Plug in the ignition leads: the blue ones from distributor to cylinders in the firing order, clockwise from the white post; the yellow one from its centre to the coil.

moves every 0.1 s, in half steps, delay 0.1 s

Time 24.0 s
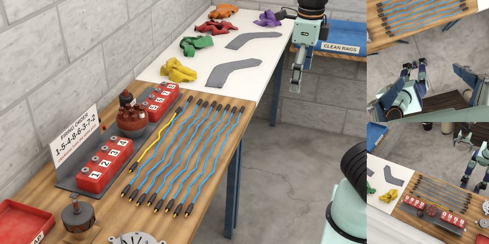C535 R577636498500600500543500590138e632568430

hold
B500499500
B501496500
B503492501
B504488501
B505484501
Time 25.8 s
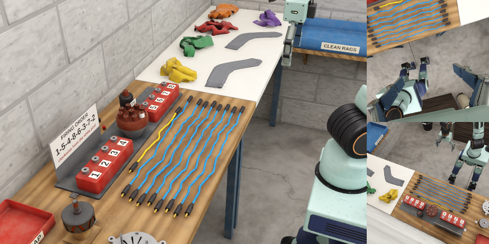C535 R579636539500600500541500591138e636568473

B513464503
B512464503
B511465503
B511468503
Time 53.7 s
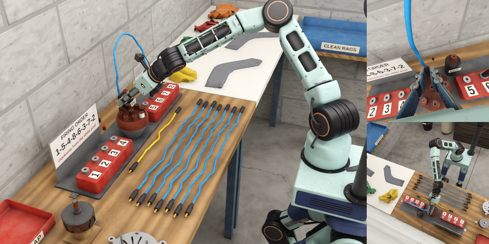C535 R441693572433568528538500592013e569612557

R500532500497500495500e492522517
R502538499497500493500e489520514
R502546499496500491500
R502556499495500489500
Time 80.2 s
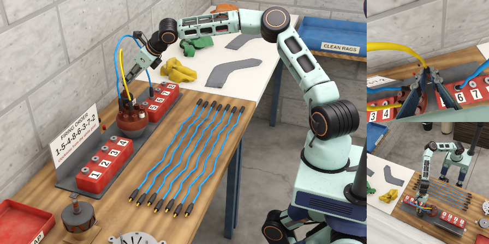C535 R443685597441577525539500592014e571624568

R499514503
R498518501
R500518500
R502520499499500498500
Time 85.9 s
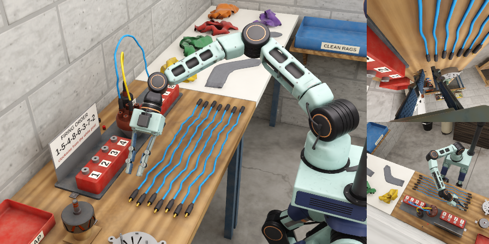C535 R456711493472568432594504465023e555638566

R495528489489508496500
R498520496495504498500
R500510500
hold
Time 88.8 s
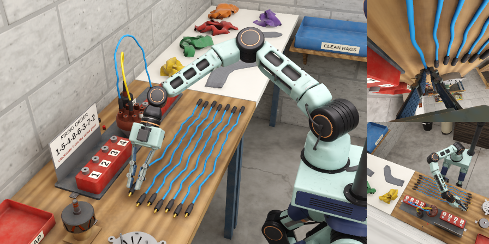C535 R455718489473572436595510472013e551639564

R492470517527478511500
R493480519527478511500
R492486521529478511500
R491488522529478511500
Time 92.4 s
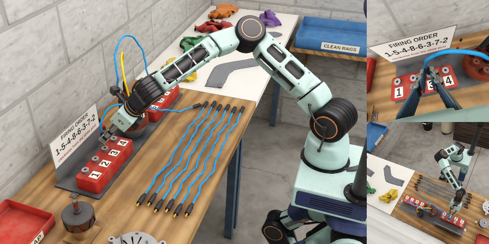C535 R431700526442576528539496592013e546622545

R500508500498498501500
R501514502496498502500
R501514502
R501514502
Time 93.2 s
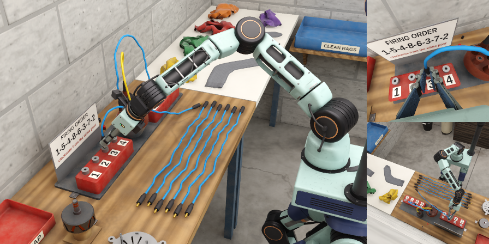C535 R431704526441576527539498592013e545624547

R504556498497500488500
R504564500496500486500
R504564500
hold
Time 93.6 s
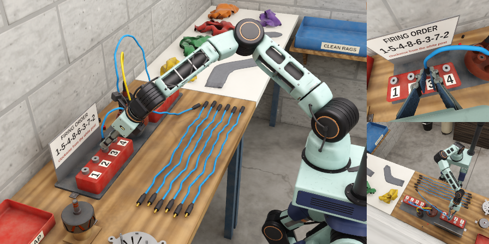C535 R431706526441576527539497592013e544625546

R503544501496500491500
R503530501497500493500
R500514500497500495500
R500502500499500498500
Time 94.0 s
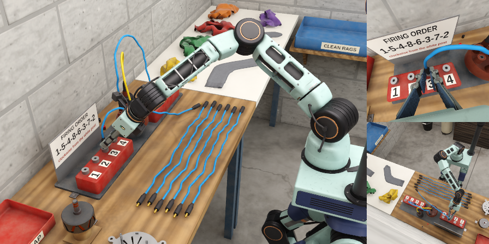C535 R431706526441576527539498592013e545625547

R500500500
hold
hold
R500500500500500500510
hold
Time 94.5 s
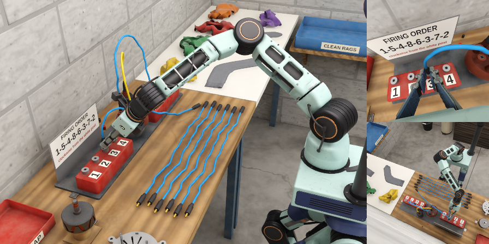C535 R431706526441576527539498592013e545625547

hold
hold
R507498497
R521496492501498497500
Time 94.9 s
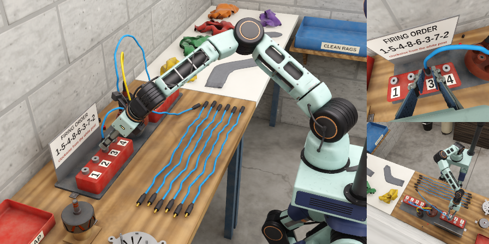C535 R431706526441576527539498592024e545625547

R538492491501496493500
R556486496502494486500
R563486508504490480507
R561488526505486473500
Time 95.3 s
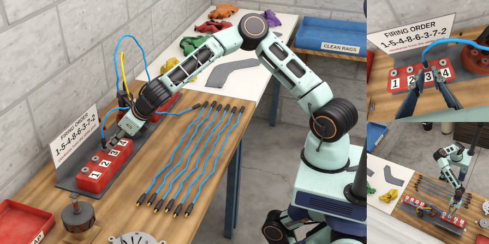C535 R438704525444579526536495593024e549621548

R556492544505484469509
R553490552507482468500
R552490555507480468506
R551490556506482466500
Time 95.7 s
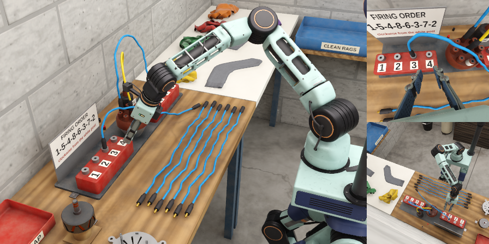C535 R451701533459588524522484596036e556618553

R550492558506482466507
R549492557506482466500
R551492558506482466507
R551492556508482465500
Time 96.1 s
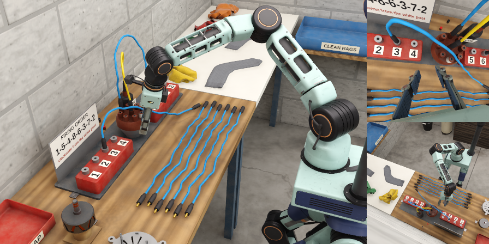C535 R463699545478595523504477597048e559619557

R551490556509482467506
R551490556507482468500
R551494560507484468503
R548500564509484467500
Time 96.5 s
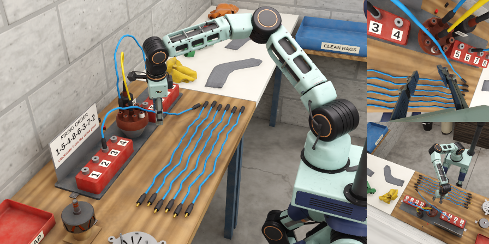C535 R476697559501596527481474595062e560621558

R545504567509482467500
R542510571509482467500
R543516577509482467500
R543518577507482468500
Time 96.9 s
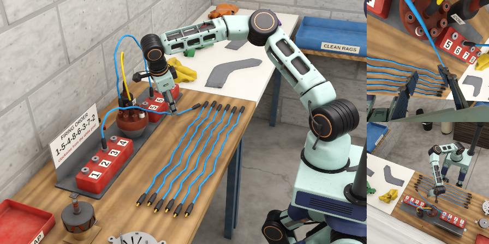C535 R485698572518593532465475590063e558623559

R543518577507482468500
R541518578507482468500
R541518578509482467500
R541518578509482467500
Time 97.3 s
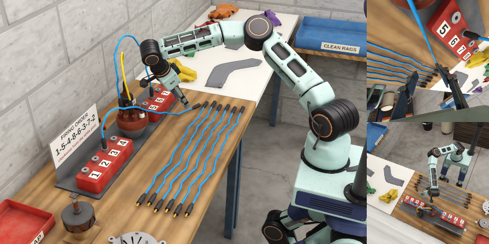C535 R495702591537583541445484582063e555630562

R540518576508482470500
R537520569508482470500
R531524556507484472500
R521532539506488480500
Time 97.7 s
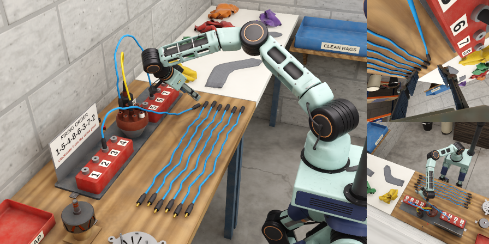C535 R504707607550570551432495573063e553635564

R512532521505492487500
R503524507503494492500
R500514500
hold
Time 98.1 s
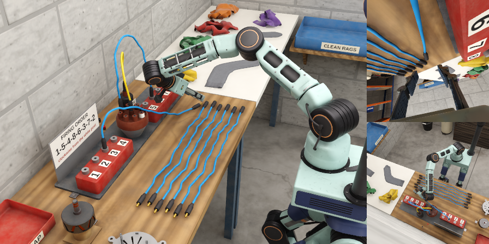C535 R506712611553564555428499570063e552639564

R501502502500500500500
hold
hold
R500512504500502500463
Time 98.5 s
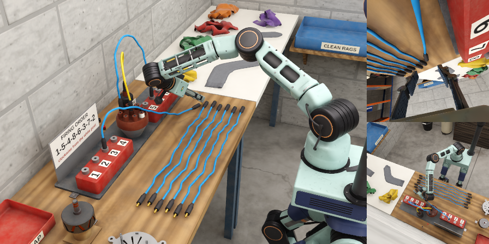C535 R506713611553564556428499569063e551639564

R500522509500506500500
R501526511500508500500
R501526511500506500500
R501526506
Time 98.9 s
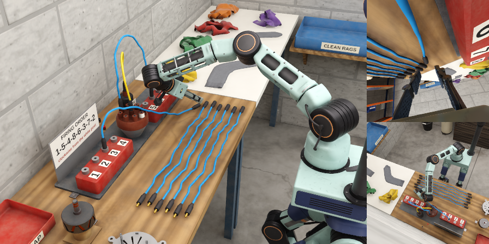C535 R506717613555564553431500572039e550643565

R498528501
R500528500
R500528500
R500522500
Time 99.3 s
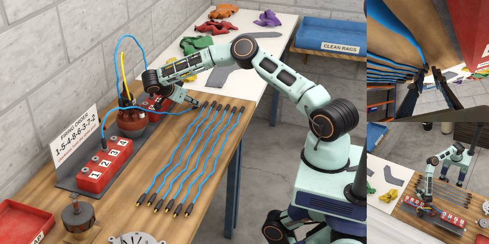C535 R506724613556564553431500573026e548648565

R500512500
hold
hold
R500504500500502500490
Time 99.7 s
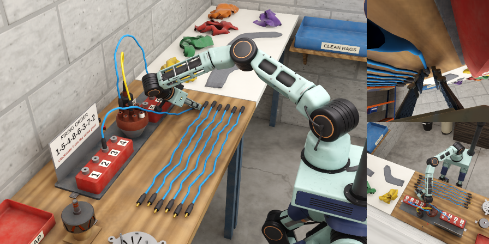C535 R506725613556564553431499573026e548648565

R500504500500502500490
R498504501500500500475
hold
hold
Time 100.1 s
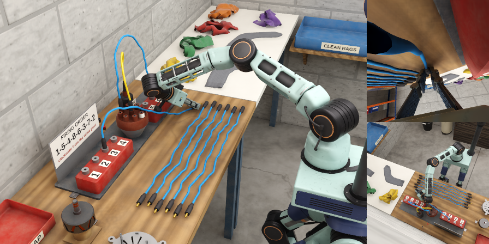C535 R506726613556563553432500573014e547649565

hold
hold
hold
R498492501496500506500
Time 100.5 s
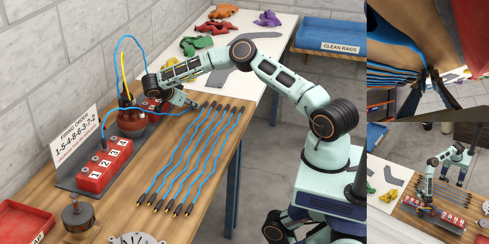C535 R506726613556564553432500573013e547649565

R498478501494502512500
R499456498491506518500
R492444493487510524500
R483444488485512529500
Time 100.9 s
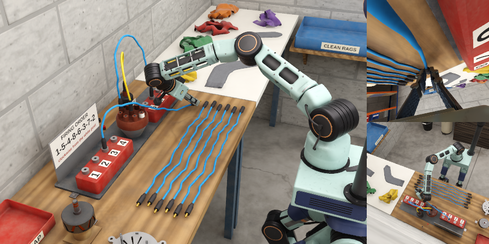C535 R505718613549574546435496576013e554641567

R474452481486512531500
R466462474486510531500
R460470470485510534500
R460474470485512534500
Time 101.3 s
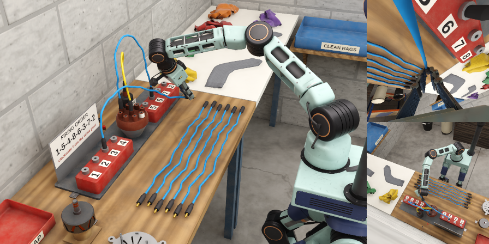C535 R499709608535587536442490581013e559636569

R460474470484512532500
R457474469484510532500
R457474469484510532500
R457474469485512534500
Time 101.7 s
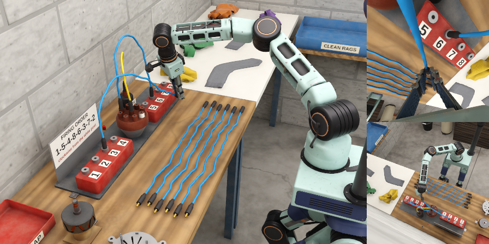C535 R489703601512597521454487588013e566632571

R457474469485510534500
R460474470484510532500e533488509
R460474470484510532500
R457472469483510535500
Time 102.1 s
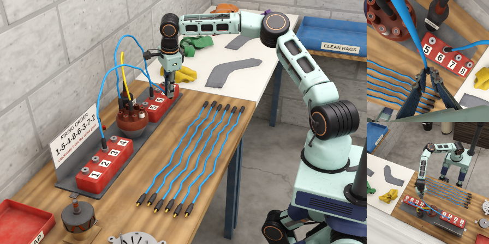C535 R481698595492599511463486592013e572630573

R457472469483510535500
R458474471484512532500
R457474469484512532500
R459472469484510532500
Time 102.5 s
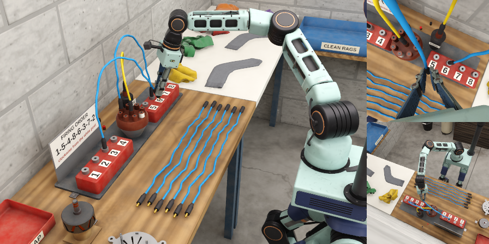C535 R470691588465594501476490596013e581630576

R458472471485510534500
R451476472484510532500
R444482475487508528500
R436494482491506522500
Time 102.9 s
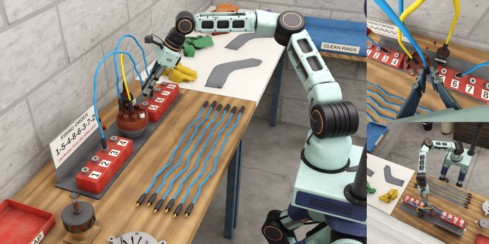C535 R459686582445583495484496599013e585632579

R433502485492506517500
R444510489494504512500
R464516495497502508500
R482514500
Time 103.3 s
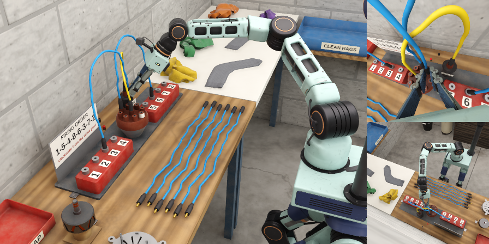C535 R448688580437577493487499599013e579637579

R493510499
R499506498
hold
hold
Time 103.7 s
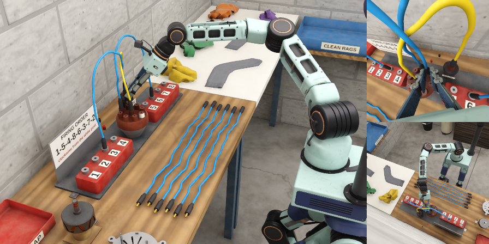C535 R447689579437577493488499599013e578637579

hold
hold
R501502502
R501506502
R501512502
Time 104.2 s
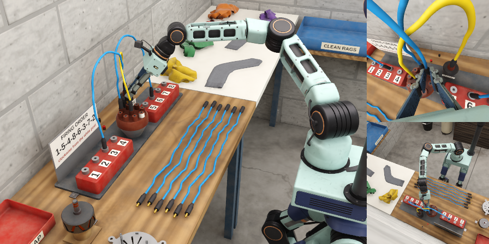C535 R447689580437577493488499599013e578638579

R501516502
R503518501
R502520499
R502530499500500496500
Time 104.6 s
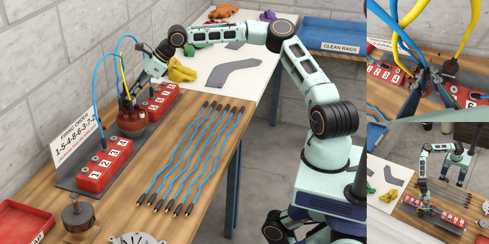C535 R447692580436577493487499599013e579639580

R502540499498500492500
R502548499498500490500
R504556498498500487500
R504564498
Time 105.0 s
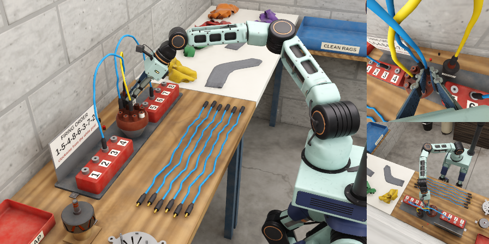C535 R447694580436576493488499599013e579639580

R504566498498498486500
R504558498
R502544499498500487500
R502528499500500491500
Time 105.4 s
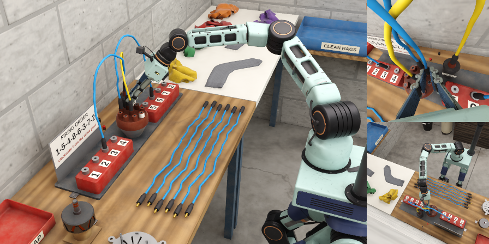C535 R447695580435576493488499599013e578640580

R500514500500500496500
R500502500501500497500
R500500500
hold
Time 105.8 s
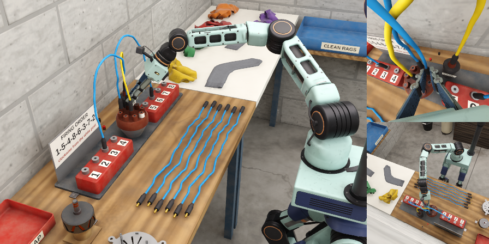C535 R447695580436576493488499599013e579639580

hold
R500500500502500499510
hold
hold
hold
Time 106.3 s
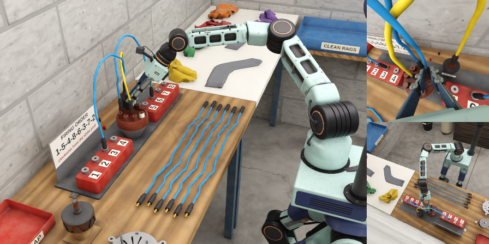C535 R447695580436576493488498599020e579639580

R507498501499498498500
R520496504501498497500e514504507
R537492507504496494500
R555490509506494490500
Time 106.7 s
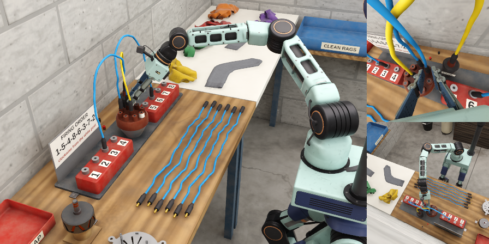C535 R449694580437577493487498599024e580639580

R564494514511490486500
R561500518515488480500
R552506517518486476500
R548510517518484474500
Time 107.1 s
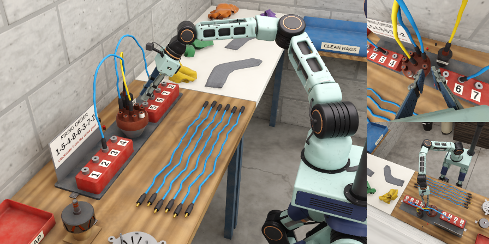C535 R462693583445584496480492598024e587634580

R546510518520484473500
R546510518520484473500
R546512518520484473500
R547510520520484473500
